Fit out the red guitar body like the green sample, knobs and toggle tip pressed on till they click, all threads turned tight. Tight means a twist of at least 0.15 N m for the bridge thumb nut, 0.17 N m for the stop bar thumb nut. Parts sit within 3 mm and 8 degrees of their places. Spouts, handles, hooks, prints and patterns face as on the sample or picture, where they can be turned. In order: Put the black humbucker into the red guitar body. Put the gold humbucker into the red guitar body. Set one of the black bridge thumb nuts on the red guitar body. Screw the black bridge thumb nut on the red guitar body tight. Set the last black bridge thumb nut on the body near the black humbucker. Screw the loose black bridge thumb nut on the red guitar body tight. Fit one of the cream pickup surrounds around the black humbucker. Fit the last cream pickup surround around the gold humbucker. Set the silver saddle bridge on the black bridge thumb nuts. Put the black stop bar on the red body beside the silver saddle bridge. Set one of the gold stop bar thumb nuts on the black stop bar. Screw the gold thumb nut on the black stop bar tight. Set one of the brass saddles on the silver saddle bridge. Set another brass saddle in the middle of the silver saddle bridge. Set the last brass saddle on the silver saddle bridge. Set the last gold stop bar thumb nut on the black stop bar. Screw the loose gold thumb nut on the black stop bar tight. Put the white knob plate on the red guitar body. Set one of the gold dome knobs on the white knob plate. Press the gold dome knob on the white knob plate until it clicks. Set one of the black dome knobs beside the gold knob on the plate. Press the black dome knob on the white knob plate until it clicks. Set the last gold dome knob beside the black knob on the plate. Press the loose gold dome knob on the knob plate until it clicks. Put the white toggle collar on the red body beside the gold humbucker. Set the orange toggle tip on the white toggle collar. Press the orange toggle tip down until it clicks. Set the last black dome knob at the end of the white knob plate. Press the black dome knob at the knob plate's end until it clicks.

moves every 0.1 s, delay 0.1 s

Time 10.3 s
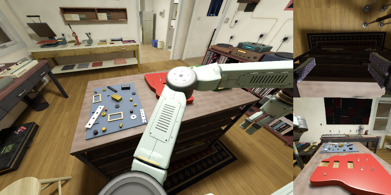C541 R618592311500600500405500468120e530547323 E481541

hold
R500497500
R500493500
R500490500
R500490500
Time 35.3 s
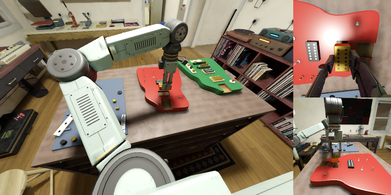C548 R527587356500600500507500400037e448541315 E486548

hold
hold
R500502500
R500505500
R500508500
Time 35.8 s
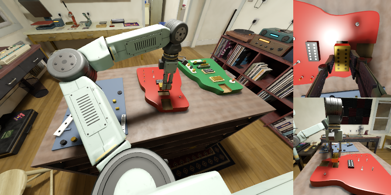C548 R527588356500600500507500400037e448541315 E486548

R500510500
R500513500
R500515500
R500515500
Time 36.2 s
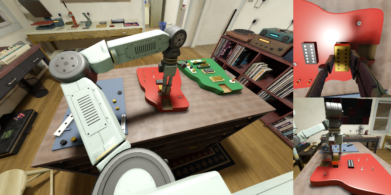C548 R527593356500600500507500400037e447543316 E486548

R500514500
R500513499
R500512499
R500509500
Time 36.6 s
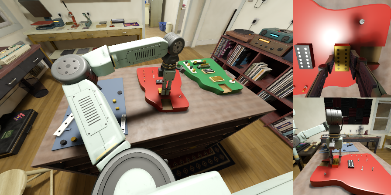C548 R527599356500600500507500400037e446546316 E486548

R499505500
R500502500
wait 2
R500502500500500500510
R500502500500500500507
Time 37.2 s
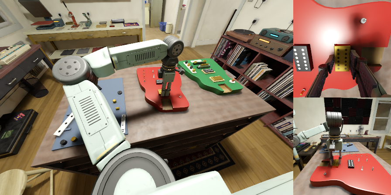C548 R527600356500600500507500400037e446547317 E486548

hold
hold
R500497500
R500493500
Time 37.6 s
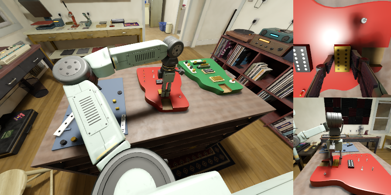C548 R527601356500600500507500400044e446547317 E486548

R499488500
R499485500
R494487499500498500500
R484493496500494500500
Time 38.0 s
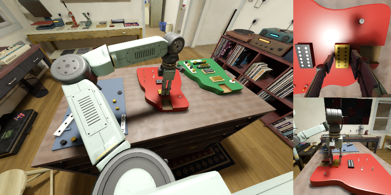C548 R527597356500600500507500400044e446545316 E486548

R469498492500489500494
R457499489500484500500
R449500487500481500500
R447500487500481500500
